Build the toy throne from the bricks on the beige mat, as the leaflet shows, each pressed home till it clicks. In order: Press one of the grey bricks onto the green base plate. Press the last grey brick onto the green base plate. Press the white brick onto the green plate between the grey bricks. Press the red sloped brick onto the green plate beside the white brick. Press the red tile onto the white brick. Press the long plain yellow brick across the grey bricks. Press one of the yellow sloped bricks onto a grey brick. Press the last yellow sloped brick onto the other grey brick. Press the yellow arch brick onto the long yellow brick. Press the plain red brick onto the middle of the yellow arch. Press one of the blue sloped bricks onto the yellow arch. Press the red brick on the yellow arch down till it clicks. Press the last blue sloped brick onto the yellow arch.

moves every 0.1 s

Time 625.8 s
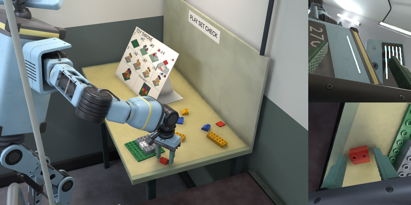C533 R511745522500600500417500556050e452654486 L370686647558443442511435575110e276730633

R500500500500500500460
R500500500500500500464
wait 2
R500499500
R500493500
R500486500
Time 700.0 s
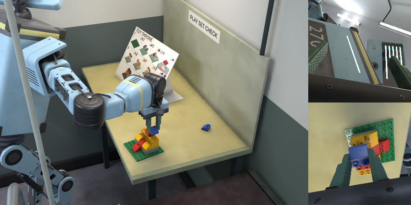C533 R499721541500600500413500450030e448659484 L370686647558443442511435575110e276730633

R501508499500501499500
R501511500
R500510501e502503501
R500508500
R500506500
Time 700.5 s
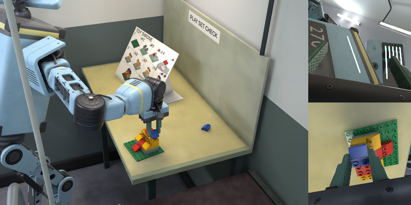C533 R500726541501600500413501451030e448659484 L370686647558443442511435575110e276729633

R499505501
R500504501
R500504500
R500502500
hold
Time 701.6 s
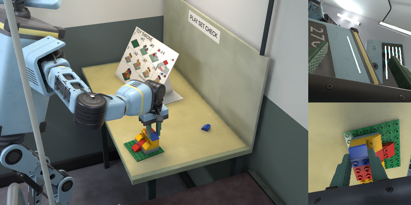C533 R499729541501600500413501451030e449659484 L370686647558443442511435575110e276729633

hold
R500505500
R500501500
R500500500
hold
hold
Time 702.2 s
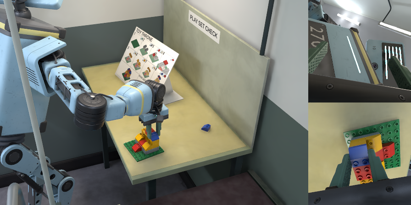C533 R499729541501600500413501451030e449659484 L370686647558443442511435575110e276730633

R500500500500500500514
hold
hold
hold
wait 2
R500494500
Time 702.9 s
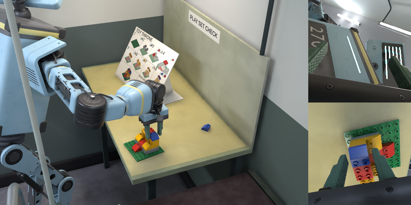C533 R499729541501600500413501451044e449659484 L370686647558443442511435575110e276730633

R500484500
R500483500e498503499
hold
hold
hold
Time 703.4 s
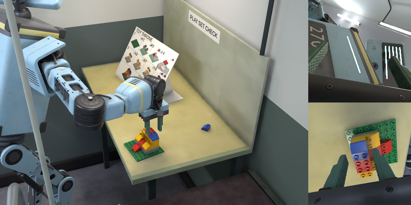C533 R499724541501600500413501451044e448660484 L370686647558443442511435575110e276730633

hold
R496500506500500500460
R492500513500500500460
R491500516500500500460
R493501514500500500471
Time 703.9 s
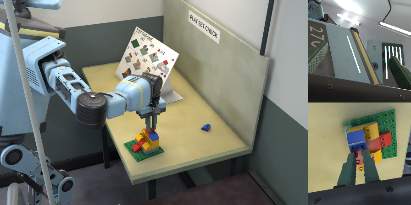C533 R496724546501600500413501451007e450659485 L370686647558443442511435575110e276730633

R496503508
R498505502
R499507500
R500508500
R501509500
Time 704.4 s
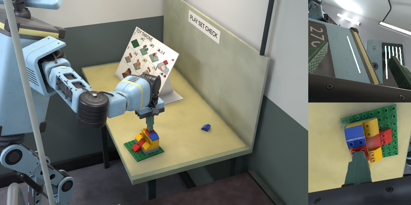C533 R496725548501600500413501451000e451659485 L370686647558443442511435575110e276730633

R501512500
R501513499
R500512499
R500506499
R501499500e500504501
R501492500
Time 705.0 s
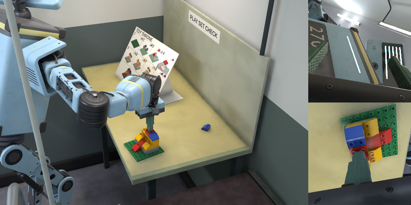C533 R496725548501600500413500451000e451659486 L370686647558443442511435575110e276730633

R500487500
R499490500
hold
hold
hold
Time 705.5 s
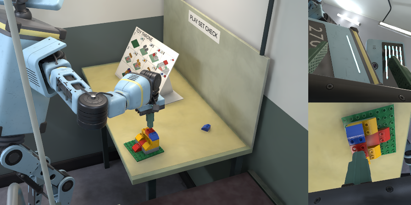C533 R496722548501600500413501451000e450659485 L370686647558443442511435575110e276730633

R505495502499499499540
R511491504498497497540
R520492509496495494540
R528494513494494492533
R538495518491492489500
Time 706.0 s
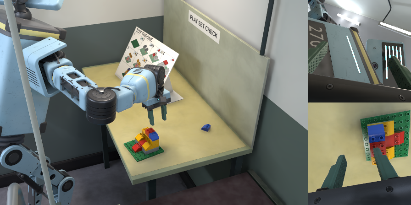C533 R504718551509599495417505445049e457658490 L370686646558443442511435575110e276730633

R545497521490490487500
R548500522489489486500
R549503522488490486500
R549505523487490487500
R548507522487490487500e526498540
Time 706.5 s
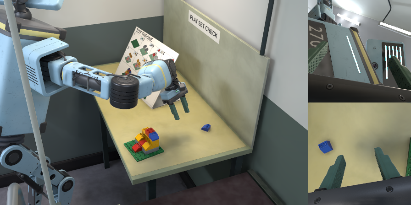C533 R530718563535591478431509428054e474656509 L370686646558443442511435575110e276730633

R547510521487491488500e523500542
R546512521487491488500e521502544
R544519520487492489500
R541521518488493490500
R529524513490495493500
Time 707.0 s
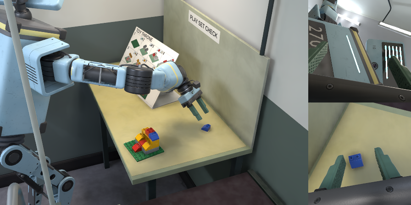C533 R556728575558573463445501416054e485658533 L370686647558443442511435575110e276731633

R518523508494496495500
R509518503497498497500
R503512500
R501506500
hold
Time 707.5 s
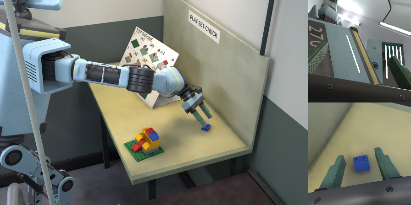C533 R560735577562569462447500415054e486662541 L370686647558443442511435575110e276730633

hold
hold
R501505500
R502511500
R501514500
R500515500
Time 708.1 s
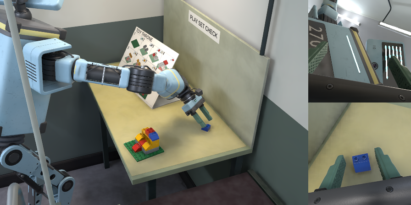C533 R561738577562569462447500415054e486664543 L370686647558443442511435575110e276730633

R500512500
R500509500
hold
R500501500
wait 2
R500500500500500500460
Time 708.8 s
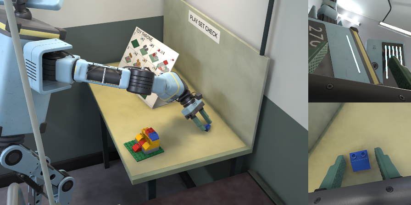C533 R561742577562569462447500415054e486666544 L370686647558443442511435575110e276730633

R500500500500500500460
R500500500500500500460
R500500500500500500462
hold
hold
R500497500
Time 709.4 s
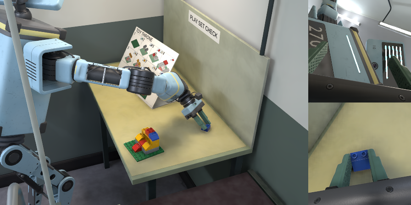C533 R561742577562569462447500415030e486666544 L370686647558443442511435575110e276730633

R500490500
R499480500
R497472499e500485489
R488468495500503500500e499483485
R473467490500506500500
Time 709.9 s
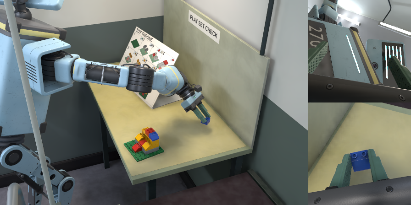C533 R558731576561569461446500416030e486660539 L370686647558443442511435575110e276730633

R461470486500508500500
R455476483499510500500
R452482482499511500500
R451487482499511500500
R449490481499511500500
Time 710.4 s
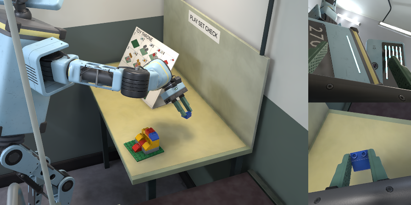C533 R534719567554569451432500426030e482657524 L370686647558443442511435575110e276730633

R448492481500511500500
R449494481500512500500
R449496481499512501500e495498490
R453499483499511501500
R460501486499509500500e497498493
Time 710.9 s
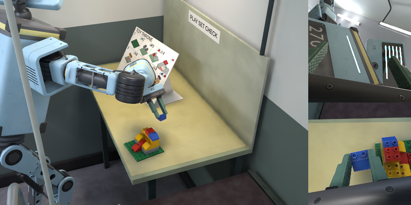C533 R506716558543569441419500442030e478656516 L370686647558443442511435575110e276730633

R468503488499507500500e499494497
R474505491500506500500e500493499
R481506494500505501500e501495501
R488507496500503501500
R494506498
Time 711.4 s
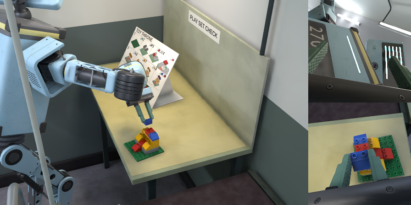C533 R493718553536569437413500450030e478654516 L370686647558443442511435575110e276730633

hold
hold
hold
R500502501
R500505501501501500500
R500509501
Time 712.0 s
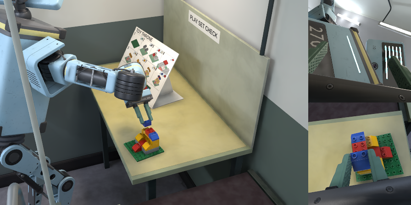C533 R492720553536569437413500451030e478654516 L370686647558443442511435575110e276730633

R500512500
R500511500
R500508500
R500506500
R501505499
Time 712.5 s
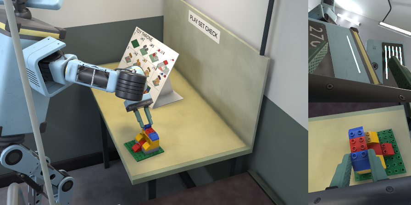C533 R492725553536569437413500451030e479655518 L370686647558443442511435575110e276730633

R501504499
R500504499
hold
hold
R500505500
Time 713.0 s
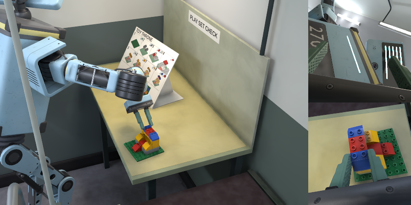C533 R493726553536569437413500451030e479656518 L370686647558443442511435575110e276730633

R500509500
R500510500
R500510500502500501500
R500511500
hold
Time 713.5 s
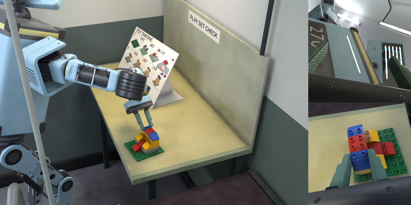C533 R493728553536568436413501451030e480656519 L370686647558443442511435575110e276730633

hold
R500505500502500502500
R500502500
R500501500501500501500
hold
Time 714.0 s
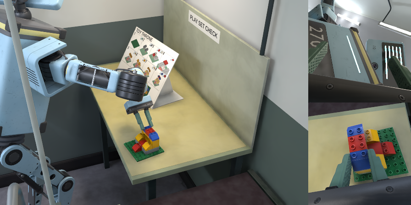C533 R493728553536569437413500451030e480656519 L370686647558443442511435575110e276730633

hold
R500501500501500501540
hold
R500500500500500500500
hold
hold
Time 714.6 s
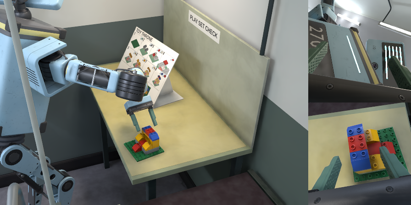C533 R493728553536569437413500451070e480656518 L370686647558443442511435575110e276730633

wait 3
R500499500
R500494500
R500488500
R500482500
R500479500
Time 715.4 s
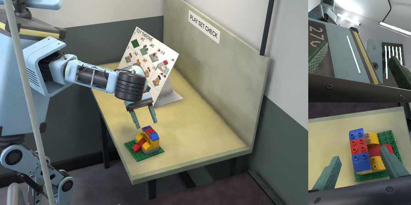C533 R493723553536569437413500451070e478655516 L370686647558443442511435575110e276730633

R500481500
R500484499
R500490500
R500495500
hold
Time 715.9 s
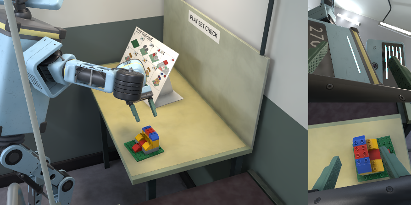C533 R493715553536569437413500451070e477653514 L370686647558443442511435575110e276730633

hold
R500500500
hold
hold
hold
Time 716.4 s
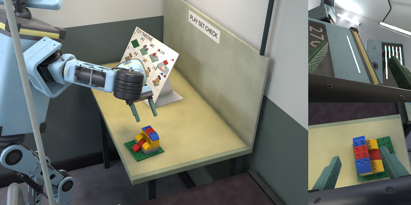C533 R493715553536569437413500451070e477652515 L370686647558443442511435575110e276730633

hold
hold
hold
hold
hold
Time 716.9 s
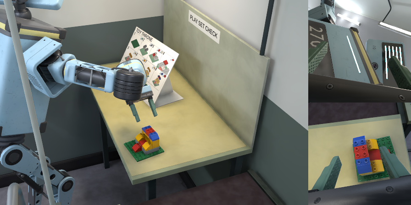C533 R493715553536569437413500451070e477652515 L370686647558443442511435575110e276730633

done
